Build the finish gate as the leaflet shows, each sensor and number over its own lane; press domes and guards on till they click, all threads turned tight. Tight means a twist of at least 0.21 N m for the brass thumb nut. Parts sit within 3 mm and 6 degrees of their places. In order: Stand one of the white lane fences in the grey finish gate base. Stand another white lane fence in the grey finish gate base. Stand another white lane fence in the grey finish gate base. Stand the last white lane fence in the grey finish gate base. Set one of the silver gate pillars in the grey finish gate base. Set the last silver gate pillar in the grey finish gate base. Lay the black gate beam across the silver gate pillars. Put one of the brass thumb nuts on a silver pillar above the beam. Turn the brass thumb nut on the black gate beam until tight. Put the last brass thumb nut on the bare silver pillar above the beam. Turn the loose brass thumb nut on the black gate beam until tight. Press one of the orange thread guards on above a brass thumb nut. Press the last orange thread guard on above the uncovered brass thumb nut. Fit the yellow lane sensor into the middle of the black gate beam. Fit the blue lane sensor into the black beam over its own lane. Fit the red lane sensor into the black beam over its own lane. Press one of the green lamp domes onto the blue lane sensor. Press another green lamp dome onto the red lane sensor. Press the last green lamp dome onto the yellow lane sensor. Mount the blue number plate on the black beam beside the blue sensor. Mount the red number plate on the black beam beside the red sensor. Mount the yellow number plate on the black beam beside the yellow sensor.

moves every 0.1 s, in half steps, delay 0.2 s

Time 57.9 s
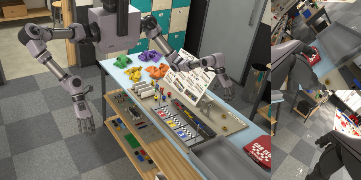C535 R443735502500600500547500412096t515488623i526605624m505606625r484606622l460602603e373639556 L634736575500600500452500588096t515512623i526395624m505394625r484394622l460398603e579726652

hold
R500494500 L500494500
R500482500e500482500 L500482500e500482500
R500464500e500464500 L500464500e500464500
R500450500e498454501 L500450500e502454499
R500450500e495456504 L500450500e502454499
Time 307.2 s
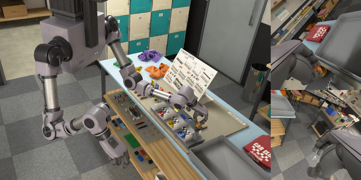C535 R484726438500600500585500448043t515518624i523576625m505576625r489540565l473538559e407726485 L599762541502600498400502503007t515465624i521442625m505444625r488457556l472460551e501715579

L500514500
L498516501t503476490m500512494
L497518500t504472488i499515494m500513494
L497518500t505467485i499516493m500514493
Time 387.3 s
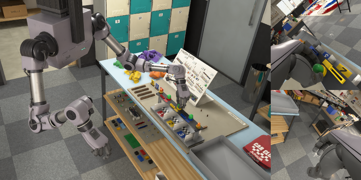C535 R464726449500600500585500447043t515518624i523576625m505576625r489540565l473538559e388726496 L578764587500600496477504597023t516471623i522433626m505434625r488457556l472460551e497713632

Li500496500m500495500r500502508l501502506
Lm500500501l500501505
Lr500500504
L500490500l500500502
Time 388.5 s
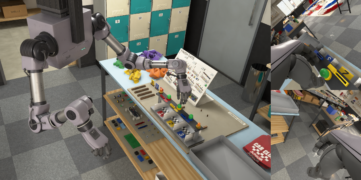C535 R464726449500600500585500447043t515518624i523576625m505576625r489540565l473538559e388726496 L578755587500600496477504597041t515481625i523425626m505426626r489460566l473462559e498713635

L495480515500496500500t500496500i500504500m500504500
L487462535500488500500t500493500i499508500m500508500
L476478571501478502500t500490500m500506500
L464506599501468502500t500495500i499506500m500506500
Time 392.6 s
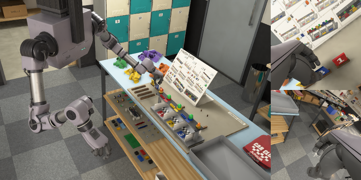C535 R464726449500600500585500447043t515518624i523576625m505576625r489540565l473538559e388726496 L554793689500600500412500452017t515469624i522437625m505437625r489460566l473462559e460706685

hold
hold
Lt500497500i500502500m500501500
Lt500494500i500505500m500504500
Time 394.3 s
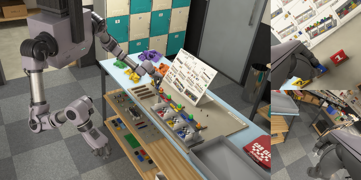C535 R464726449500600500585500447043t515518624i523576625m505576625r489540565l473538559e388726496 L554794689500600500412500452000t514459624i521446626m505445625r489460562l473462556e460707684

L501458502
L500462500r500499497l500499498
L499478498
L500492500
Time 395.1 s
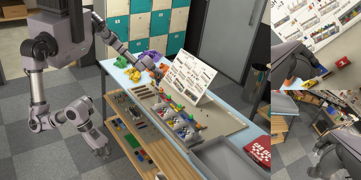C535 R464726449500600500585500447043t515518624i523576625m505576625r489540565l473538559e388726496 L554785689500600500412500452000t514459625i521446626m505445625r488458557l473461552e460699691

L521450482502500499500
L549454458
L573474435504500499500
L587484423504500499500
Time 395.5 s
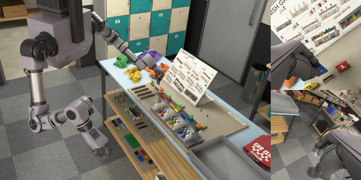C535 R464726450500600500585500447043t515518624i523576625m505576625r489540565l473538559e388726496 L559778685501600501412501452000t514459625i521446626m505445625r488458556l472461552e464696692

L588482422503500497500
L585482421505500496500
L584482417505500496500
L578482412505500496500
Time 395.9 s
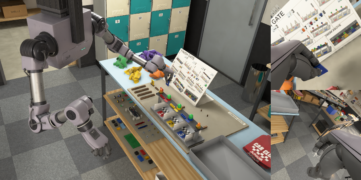C535 R464726450500600500585500447043t515518624i523576625m505576625r489540565l473538559e388726496 L578774668503600503412504452000t514459625i521446626m505445625r488458556l472461552e475712672

L572480406505500496500
L559482399505500496500
L548480396506500495500
L538478391506500495500
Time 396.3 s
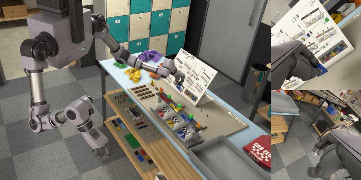C535 R464726449500600500585500447043t515518624i523576625m505576625r489540565l473538559e388726496 L592770652504600505412506452000t514459625i521446626m505445625r488458556l472461552e488716647

L528478386505500496500
L517480388506500498500
L507480383506500498500
L494480386505500496500
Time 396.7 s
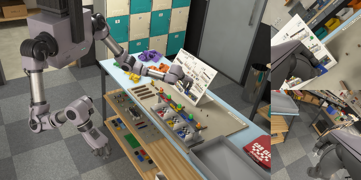C535 R464726449500600500585500447043t515518624i523576625m505576625r489540565l473538559e388726496 L599765628507599509412511453000t514459625i521446626m505445625r488458556l472461552e495716626

L483480388505500496500
L470484389505500496500
L461484391503500497500
L455484396503500497500
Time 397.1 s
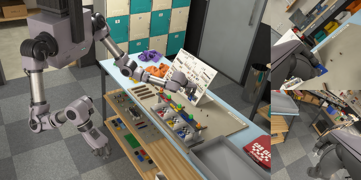C535 R464726449500600500585500447043t515518624i523576625m505576625r489540565l473538559e388726496 L597760600510599514413515453000t514459625i521446626m505445625r488458556l472461552e493715609

L451482394503500497500
L450484396503498497500
L452486399503500497500
L461494415504500499500
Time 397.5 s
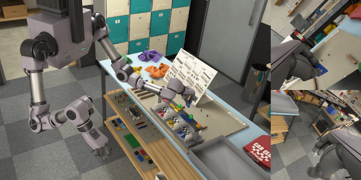C535 R464726449500600500585500447043t515518624i523576625m505576625r489540565l473538559e388726496 L587757578512598516414518453000t514459625i521446626m505445625r488458556l472461552e486715594

L473506444
L487506472
L495502491
hold
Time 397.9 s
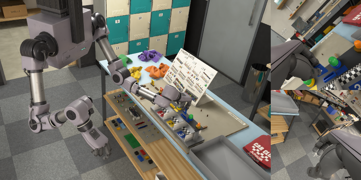C535 R464726449500600500585500447043t515518624i523576625m505576625r489540565l473538559e388726496 L581757564513597518414520454000t514459625i521446626m505445625r488458556l472461552e483712586

hold
L501508502499500498500
L503514503
L501514502
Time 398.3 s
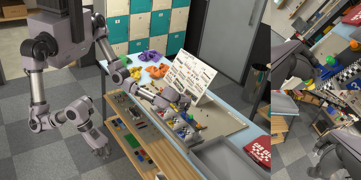C535 R464726449500600500585500447043t515518624i523576625m505576625r489540565l473538559e388726496 L580757564513598518414520454000t514459625i521446626m505445625r488458556l472461551e482712586

L500508500
L496504498
L492504497498500501500
L496506495497500505500
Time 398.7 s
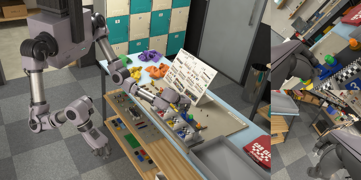C535 R464726449500600500585500447043t515518624i523576625m505576625r489540565l473538559e388726496 L581759565513598518414520453000t514459625i521446626m505445625r488458556l472461552e482713586

L503506497495500507500
L507506502489500509500i499513495m500506497r500499500l500499499
L508510506484498512500
L506512510478498508500
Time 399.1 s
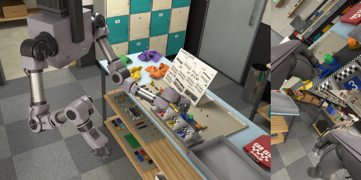C535 R464726449500600500585500447043t515518624i523576625m505576625r489540565l473538559e388726496 L581759564509599513413515453000t514460625i521446626m505446624r488458556l472460551e483712586

L502514511478500505500
L497516508485500505500
L497514500494500502500
hold
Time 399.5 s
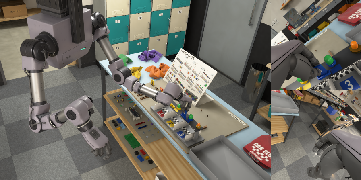C535 R465726450500600500585500447043t515518624i523576625m505576625r489540565l473538559e388726496 L582759566505600500413505451000t514460624i521447626m505445624r488457556l472460551e484714590

hold
L494500500504500499500t505481493i499511495
L492490497510498497500
L493486492521496490500
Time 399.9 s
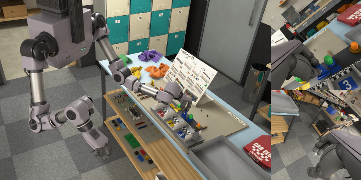C535 R465726449500600500585500447043t515518624i523576625m505576625r489540565l473538559e388726496 L582759565506600501413505451000t514460625i521447626m505445625r488457556l472460551e484714590

L497486490528494487500
L495494491521496490500
hold
hold
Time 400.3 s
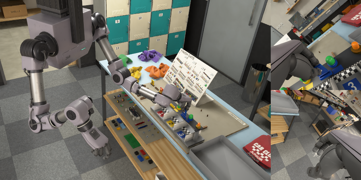C535 R464726449500600500585500447043t515518624i523576625m505576625r489540565l473538559e388726496 L581757564513598516416519450000t515459625i521446626m505445625r488457556l472460551e483712585

hold
L500506500
L500512500501500502500
L500514500
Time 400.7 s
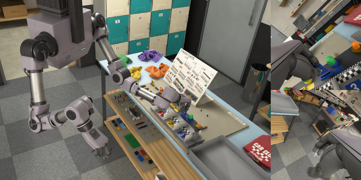C535 R464726449500600500585500447043t515518624i523576625m505576625r489540565l473538559e388726496 L581757564513598517416520450000t515459625i521446626m505445625r488457556l472460551e483712585

L502508499
L497506500
L495504497
L495504497498500504500
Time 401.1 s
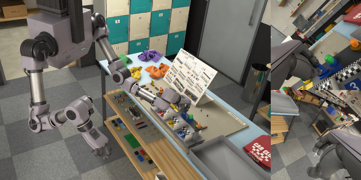C535 R464726449500600500585500447043t515518624i523576625m505576625r489540565l473538559e388726496 L581759564512598518416520450000t515459625i521446626m505445625r488457556l472460551e483712585

L502506499497500508500
L507506502491500511500
L507508505484498512500
L505512509478498508500
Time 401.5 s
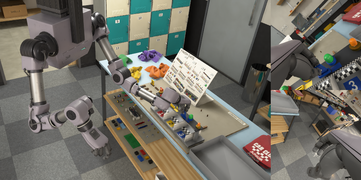C535 R464726449500600500585500447043t515518624i523576625m505576625r489540565l473538559e388726496 L581759564509598516415516449000t515459625i521446626m505445624r488457556l472460551e485711585

L502514511478500505500
L498514507484500503500
hold
hold
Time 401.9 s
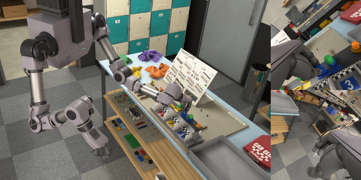C535 R465726450500600500585500447043t515518624i523576625m505576625r489540565l473538559e388726496 L582759565504600501415505447000t514459625i521446626m505445624r488457556l472460551e485713589

hold
hold
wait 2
L496500498504500499500
L495488497510502497500
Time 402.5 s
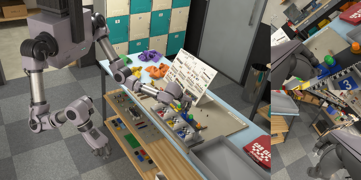C535 R465726449500600500585500447043t515518624i523576625m505576625r489540565l473538559e388726496 L582759565505600500415504447000t514459625i521446626m505445624r488457556l472460551e485713589

L493484492522502492500
L494488490529502488500
L494496490519502492500
L497500497507500496500
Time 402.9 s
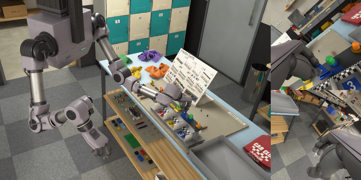C535 R464726449500600500585500447043t515518624i523576625m505576625r489540565l473538559e388726496 L580757564511598516415517450000t515459625i521446626m505445625r488457556l472460551e484712586

L501500502
hold
hold
L501506502
L501510502
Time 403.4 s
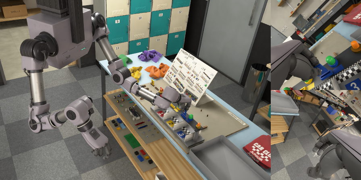C535 R464726449500600500585500447043t515518624i523576625m505576625r489540565l473538559e388726496 L581757564511598517415519450000t515459625i521446626m505445625r488457556l472460551e484711585

L501512502501500502500
L500508500
L496504498
L493504498t503482493i499513496m500506498
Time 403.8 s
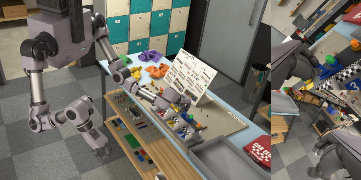C535 R464726449500600500585500447043t515518624i523576625m505576625r489540565l473538559e388726496 L581759564511598518415518450000t515459625i521446626m505445625r488457556l472460551e484711585

L497504497497500503500
L502504499495498507500
L505506503489498509500
L507508505484498512500
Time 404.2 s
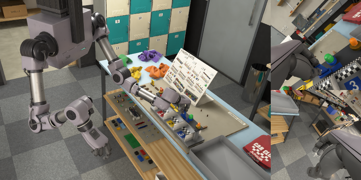C535 R464726449500600500585500447043t515518624i523576625m505576625r489540565l473538559e388726496 L580759564510598517415517450000t515460625i521446626m505445625r488457556l472460551e484711585

L506512510479500510500
L502514511478500505500
L497514508484500503500
L496514501
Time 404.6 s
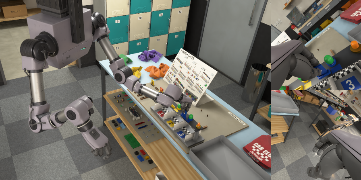C535 R465726450500600500585500447043t515518624i523576625m505576625r489540565l473538559e388726496 L582759565504600503415505447000t514460625i521447626m505445625r488457556l472460551e486712588

hold
hold
L493500498506500500500
L492488497512500495500
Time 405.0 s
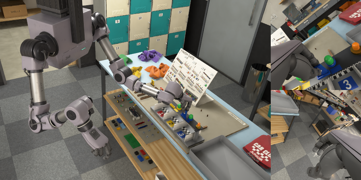C535 R465726449500600500585500447043t515518624i523576625m505576625r489540565l473538559e388726496 L582759565504600500415503447000t514460625i521447626m505445625r488457556l472460551e486712589

L493486492524500488500
L495488491530500482500
L495494491519500489500
L497500497507500496500
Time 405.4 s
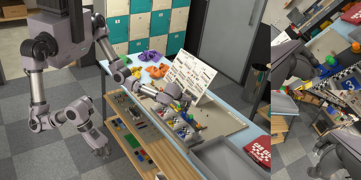C535 R464726449500600500585500447043t515518624i523576625m505576625r489540565l473538559e388726496 L581757565510599512416515448000t514460625i521447626m505445625r488457556l472460551e484712586

hold
hold
L500506500500500497500
L500512500500502494500
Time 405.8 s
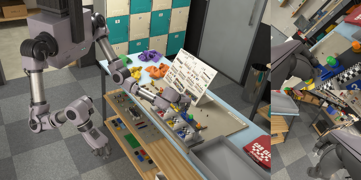C535 R464726449500600500585500447043t515518624i523576625m505576625r489540565l473538559e388726496 L581757564513597518416521450000t514460625i521447626m505445625r488457556l472460551e483711585

L500514500499502496500
L500510500
L496506498
L492504497
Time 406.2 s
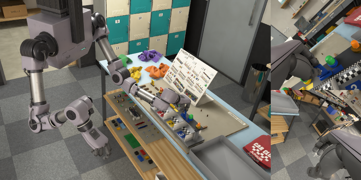C535 R464726449500600500585500447043t515518624i523576625m505576625r489540565l473538559e388726496 L581759564516597518416523450000t514460625i521447626m505445625r488457556l472460551e483712585

L496504495498498504500
L503504497495498507500
L507506502489498509500
L507508508484500512500
